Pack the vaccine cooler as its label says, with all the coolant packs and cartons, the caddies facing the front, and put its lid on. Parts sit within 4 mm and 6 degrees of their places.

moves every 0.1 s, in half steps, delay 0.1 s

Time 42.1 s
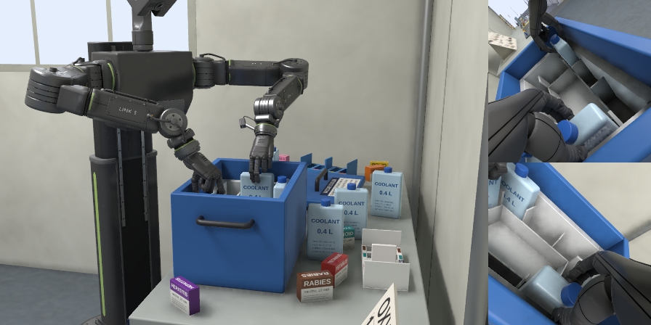C513 R477596563490599504596511475029t513518604i519560605m505560605r491536547l482536543e387528560 L509597617501599511524489597029t513482605i519441606m505441605r491464547l482465543e540530702

hold
Rt502526491i499486496m499486495
hold
R498496502
R498500502t501516496i499491498m500492497 L498500502t500483496i500508498m500508497
R498498502t500503500i500498500m500498500 L498498502t500497500i500501500m500502500
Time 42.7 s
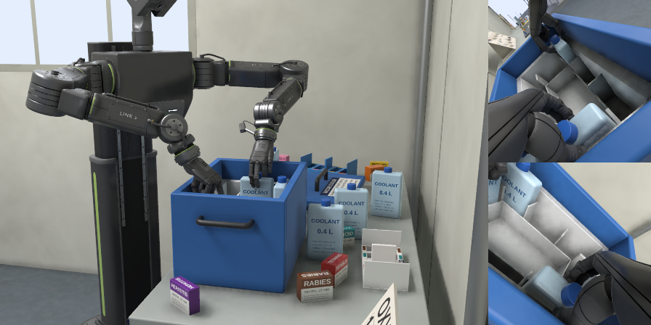C513 R477599563490599504596511475029t513518604i520560605m505560605r491536547l482536543e387530560 L509599616501599511524489597029t513482605i519441606m505441605r491464547l482465543e540531701

Rt500499500i500501500m500501500 Lt500501500i500499500m500499500
R498496502t500499500i500502500m500502500 L498496502t500501500i499498500m500498500
R498488502t500499500i500502500m500502500 L498488500t500501500i500498500m500498500
R498468502t500498500i500502500m500502500 L498472500t500502500i500498500m500498500
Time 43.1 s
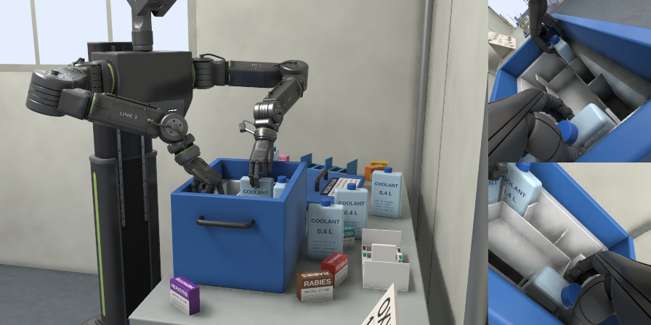C513 R477598563490599504596511475033t513516605i520562606m505562606r491536547l482536543e387530560 L509599617501599511524490597033t512484605i519438606m505438606r491464547l482465543e540531701

R498442500t500494500i500505500m500505500r500499502l500499502 L498448502t500505500i500495500m500495500r500500501l500500501
R498414500t500496500i500503500m500503500r500498503l500499503 L498422502t500504500i500496500m500496500r500501503l500501503
R498394490498500500500i500503500m500503500r500498506e488448502 L501402504500496500500t500502500r500502506l501502505
R495388472493496503500t500494500i500507500m500506500l501498504 L506392509500484498500t500506500i501494500m500494500l500501503
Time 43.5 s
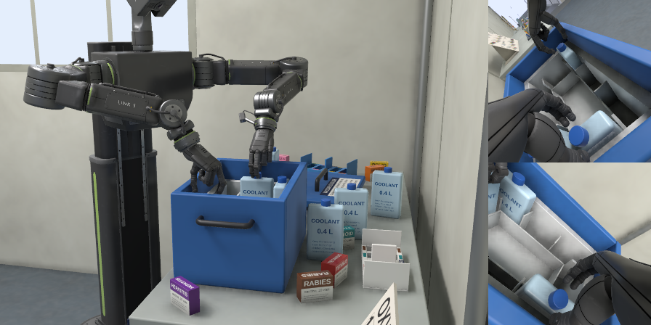C513 R477588563490599503596511474041t513512605i520566606m505566606r491535549l481535545e386526560 L509589616501599510523490597041t512488605i519434606m505434606r491465549l482466544e540528702

R494396444489490504500m500507500r500500503l500499503 L518396519502474498500t500506500i501493500m500493500r500500503
R490420414485488505500r500500502l500500502 L537414536502464498500r500500502l500500501e497460549
R488446392483486505500r500500502l500500501 L556438551502460500500r500500502
R486468381481488506500l500500501 L566472561504460499500
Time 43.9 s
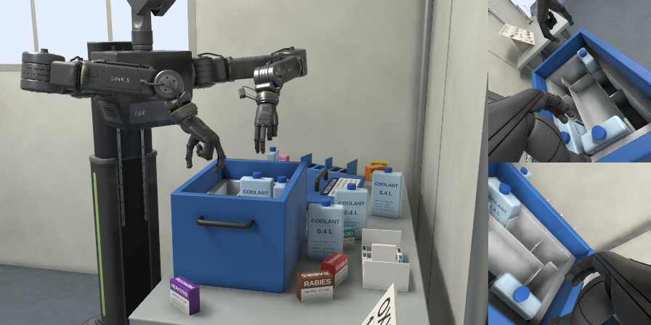C513 R476570549487599495597511480053t513506605i520572606m505572606r492534554l481534548e384518560 L515571622500599511504489599054t512494605i520427606m505427606r491466553l482467547e540519711

R487486376481488506500 L564502557504464499500r500500502l500500501
R487504376480488504500l500500501 L547526542502470500500l500500501
R487520388482488503500l501500501 L527534523502478498500
R488534417484490503500 L510524510l501500501
